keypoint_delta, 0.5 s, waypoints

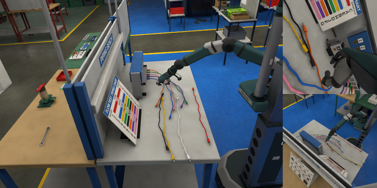R 99 886 1430, -2 93 36, -100 1 -7, 16, tips 17 25 106, 17 68 107, 6 44 74. Base. Camera 964, -5 55 83, 100 9 0

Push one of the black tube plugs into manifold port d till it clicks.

R496541501494500501503499501t500500500i500500500m500500499 B500500500
